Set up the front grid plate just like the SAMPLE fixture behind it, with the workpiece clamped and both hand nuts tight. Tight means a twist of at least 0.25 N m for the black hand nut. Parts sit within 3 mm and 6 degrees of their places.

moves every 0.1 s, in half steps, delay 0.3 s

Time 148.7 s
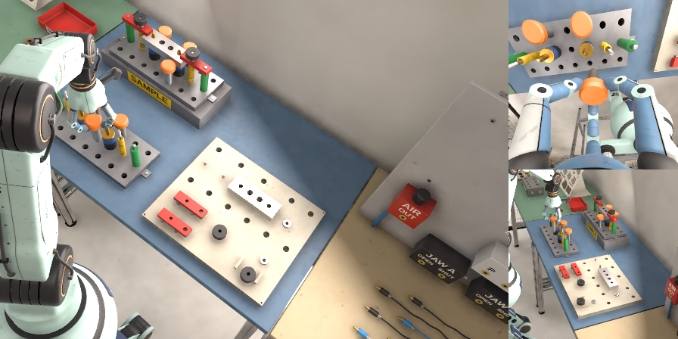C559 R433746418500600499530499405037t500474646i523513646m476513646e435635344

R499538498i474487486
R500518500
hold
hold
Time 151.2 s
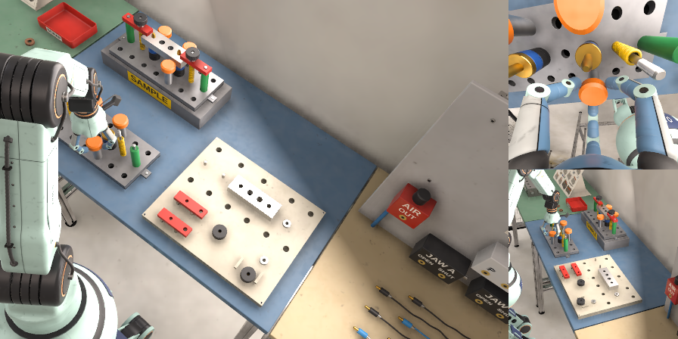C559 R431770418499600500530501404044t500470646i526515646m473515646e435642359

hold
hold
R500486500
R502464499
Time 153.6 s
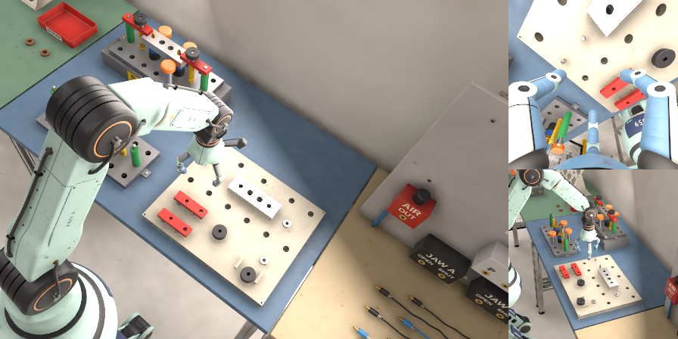C559 R509762399499600501465500407088t500448647i545526647m455526646e460643350

R585534479500520497500
R575538481500518497500
R551534489499512498500
R525530497499506498500
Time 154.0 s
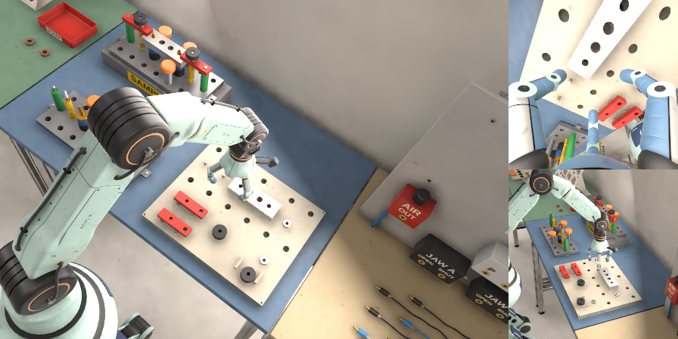C559 R530768393499600500449499414088t500448647i545526647m455526646e473651352

R509522499
R502510499
hold
hold
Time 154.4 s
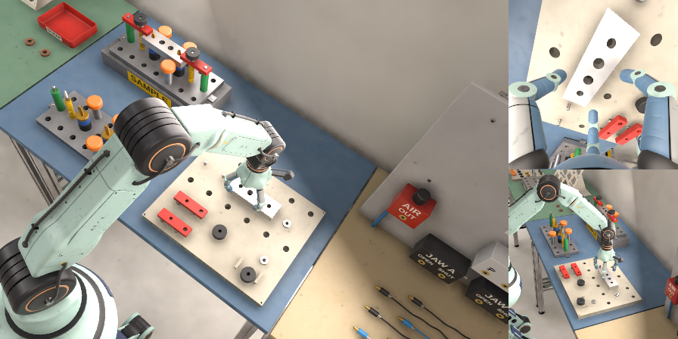C559 R539775391499600500442499418088t500448647i545526647m455526646e482658354

R498506501502500499500
R498512501
R500520500
R500526500
R500526500
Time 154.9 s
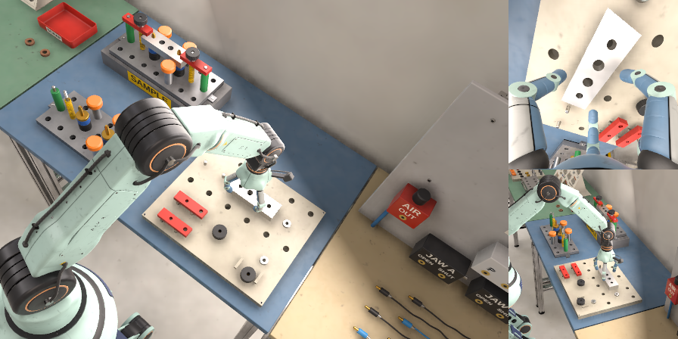C559 R539776391500600500442500418088t500448647i545526647m455526646e482658354

R500520500
R500512500
R500508500
hold
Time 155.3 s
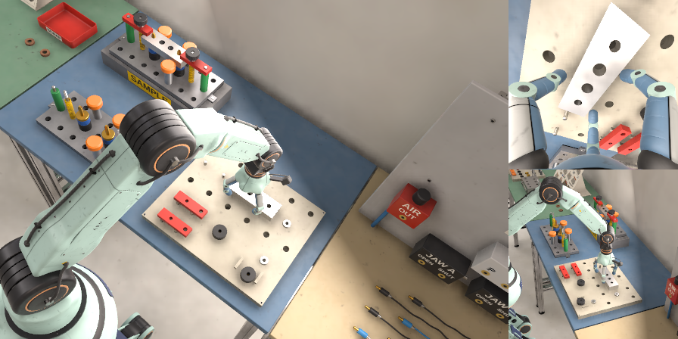C559 R539781391500600500442500418088t500448647i545526647m455526646e484661355

hold
hold
Rt500505500i496498500m505497500
hold
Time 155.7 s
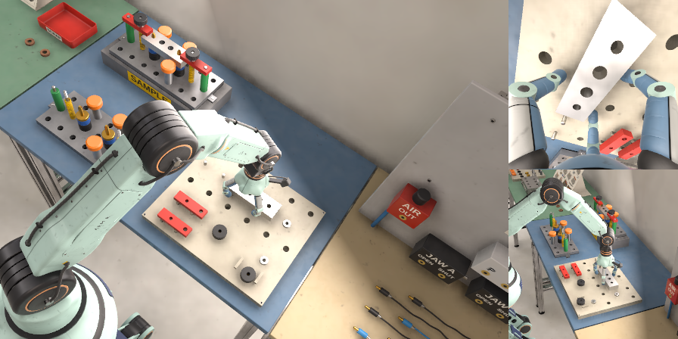C559 R539783391500600500442500418088t500448647i545526647m455526646e485662356

Rt500505500i496498500
Rt500505500i496497500m505498500
Rt500505500i496497500m504498500
Rt500505500i496498500m504498500
Rt500501500i496498500m504497500
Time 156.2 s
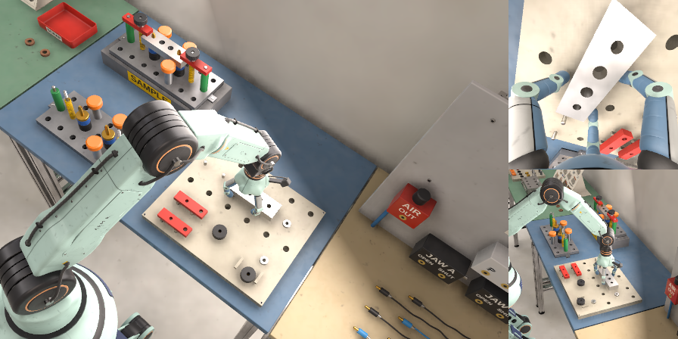C559 R539783391500600500442500418078t500453647i541524647m459523646e485662356

Ri496498500m504497500
Ri496497500m499500500
Ri496497500
Ri496497500
Ri496497500
Ri496496500
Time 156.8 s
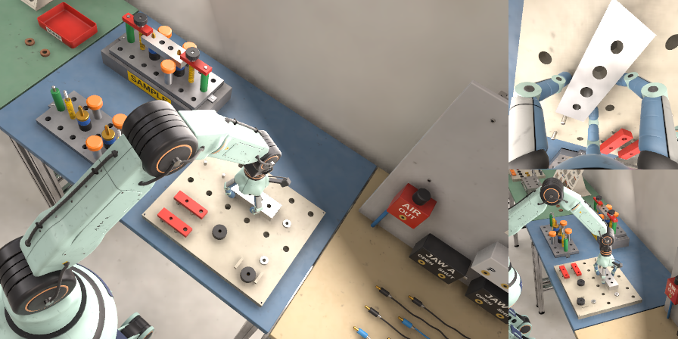C559 R539783391500600500442500418070t500455647i535521647m463522646e485662356

Ri495496500
hold
Ri495495499
Ri495495499
Ri495495499
Ri495495499
Rt500501500i499497499
Rt500510498i489491496m511494498
Rt500519496i479485491m521488494
Rt500525493i472481486m527484490
Rt500525493i479481489m518485493
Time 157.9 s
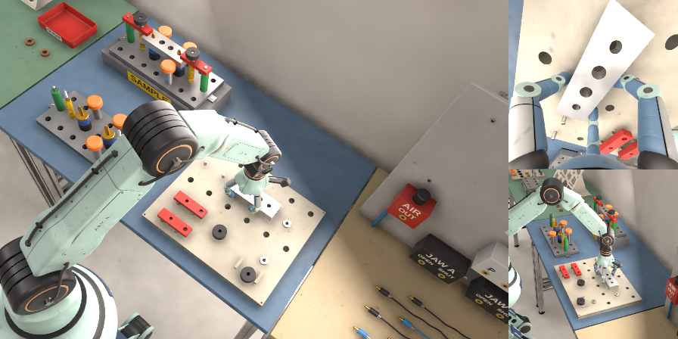C559 R539783391500600500442500418067t500455647i530520647m462522646e485662356

Rt500529491i486480491m511485495
Rt500527493i492479494m505485497
R500496500i493478493m505484496
R500492500
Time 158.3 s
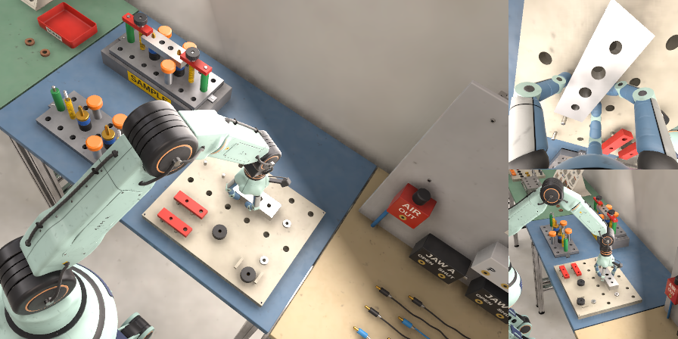C559 R539783391500600500442501418047t500456647i515518643m480518643e485662356

R500484500t500528492i494477492m504483495
R500474500
R500472500i495477493m502484497
R500474500
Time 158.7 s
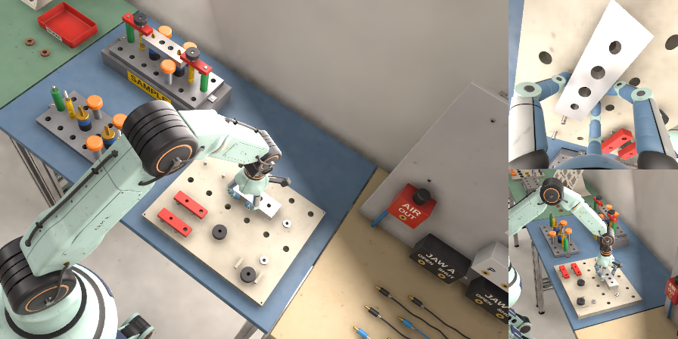C559 R539783391500600500442500418047t500455647i515517644m480517644e484662356

R500482500i497476493m500484497
hold
Ri498476493m499483497
hold
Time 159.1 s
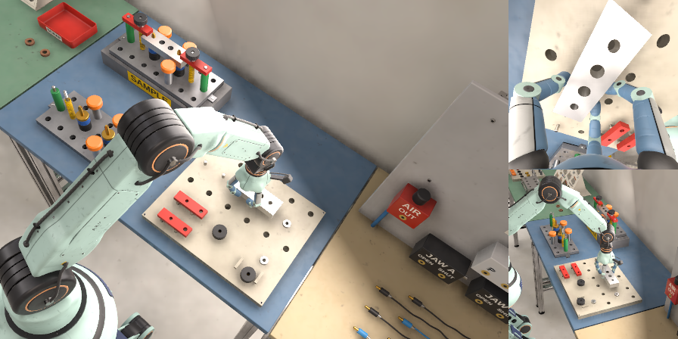C559 R539778391500600500442500418047t500455647i516516644m480516644e483659355

Ri498477494m498482497
R496484501500494500500
R488462504500484497500
R474446508500464497500
R457442516500436500500
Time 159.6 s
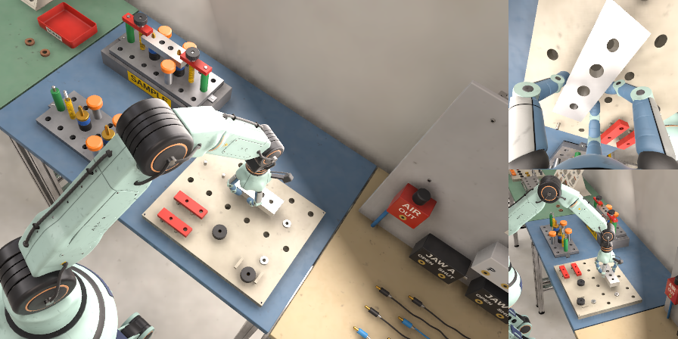C559 R539777391500600500442500418047t500454647i517515644m479515644e482659354

R447450518500418500500
R443460520499414498500
R443468520499412498500
R443472520500412500500
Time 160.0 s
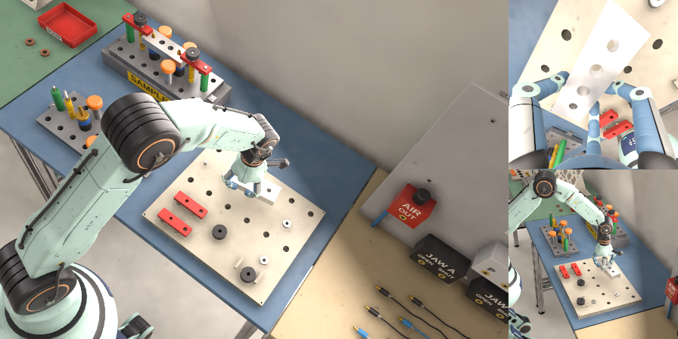C559 R534768393500600500467501406047t500453647i516515644m479514644e476653352

R442476521501412502500
R442478521500412500500
R442480521500410500500
R443482520501412502500
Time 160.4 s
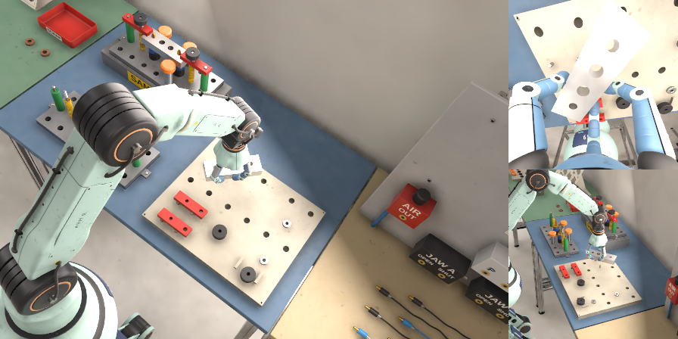C559 R522761398501600500533500405047t500453647i516515644m479514644e467647351

R443482520501412502500t500531491m498484497
R443484520501414502500
R442484519501412502500
R443484520500412500500
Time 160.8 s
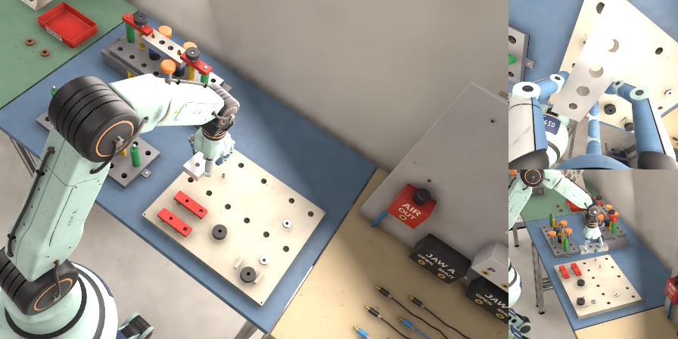C559 R509757402500600501584500446047t500453647i516515644m479514644e460643350

R443482520501412502500
R442484521501412502500
R443484520501412502500
R443484520500412503500
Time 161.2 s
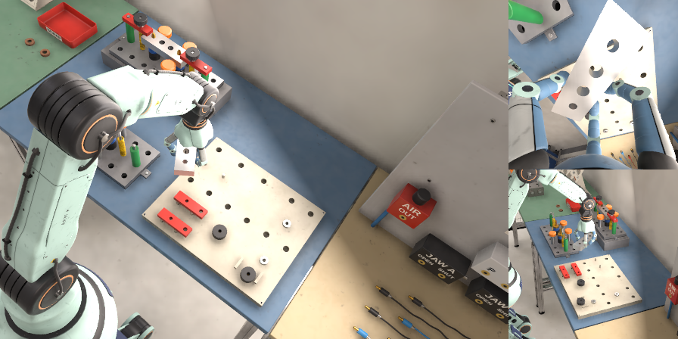C559 R497754407500600500600500509047t500453647i516515644m479514644e454641349

R443484520500412503500
R443484520501412502500
R443484520500412503500
R442484521500412503500
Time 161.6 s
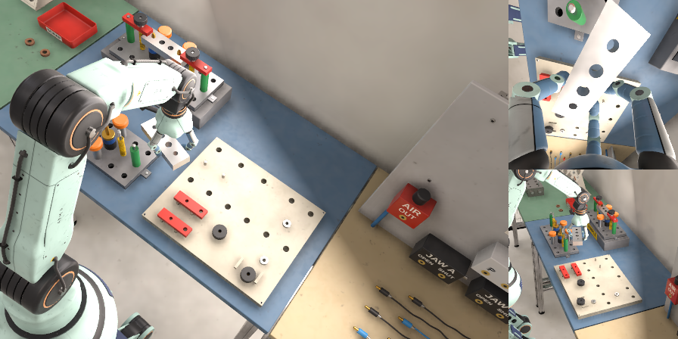C559 R484751412499600500572500569047t500453647i516515644m479514644e449639348

R443484520500414503500
R443484520500414503500
R443484520498412501500
R443484520498414501500i499479494m497485498
